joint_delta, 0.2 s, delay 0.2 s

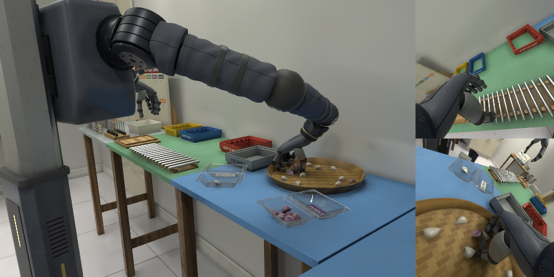R joints 56 48 -70 56 112 -81 -106, 524 -340 0, 0 0 -100, -26 97 0, 11, tips 17 28 107, 18 65 107, 6 43 74, -10 40 66, -22 39 60. L joints 80 69 -88 142 46 -78 78, 420 220 185, 0 0 -100, -100 0 0, 60, tips 15 -10 124, 21 -84 125, 4 -84 125, -12 -85 122, -27 -87 109. Torso joints 697. Camera -387 -807 352, 73 65 -22, 66 -75 -5

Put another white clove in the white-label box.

R498497500493499501496492t500504499i500492500m500500500r500500500l500500500 L500498500499501499500500t500500500i500500500m500500500r500500500
